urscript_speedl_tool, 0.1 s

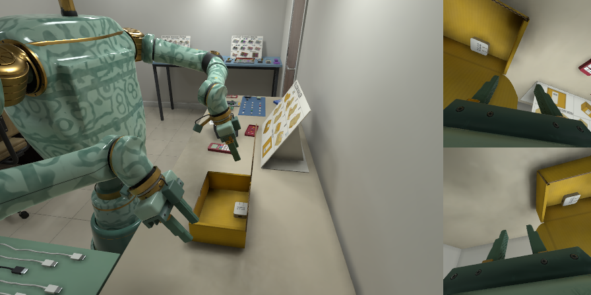R -74 407 347, 55 83 -9, 17 0 99, 40. L 45 412 675, 36 93 -1, -1 2 100, 75. Base. Camera 1416, 0 51 86, 100 1 0

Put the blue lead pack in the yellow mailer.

speedl(in_tool([0.000, 0.000, 0.000, 0.00, 0.00, 0.00]), a=5) # right
rq_move(163) # right
speedl(in_tool([-0.052, 0.215, -0.055, -0.11, 0.01, -0.31]), a=5) # left
rq_move(74) # left
set_base([0.000, 0.000, 0.00])
